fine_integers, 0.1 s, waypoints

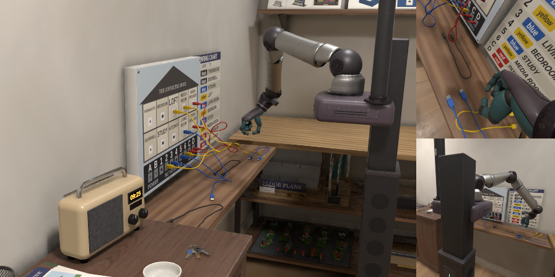R 488 -328 105, -2 2 -100, 85 53 0, 6, tips 18 32 106, 18 63 107, 7 44 75, -10 40 66, -21 39 60. Base. Camera -32 1818 624, 31 -92 -24, -95 -33 1
48786,-32848,10530,-15113,-27258,-189,648,1757,3178,10617,1802,6270,10735,661,4380,7462,-972,4005,6619,-2085,3916,5995,0,0,0

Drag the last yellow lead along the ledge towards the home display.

50459,-35829,9449,-12664,-28955,102,654,1761,3167,10620,1826,6270,10721,660,4381,7472,-978,3995,6659,-2060,3919,6007,8,19,0
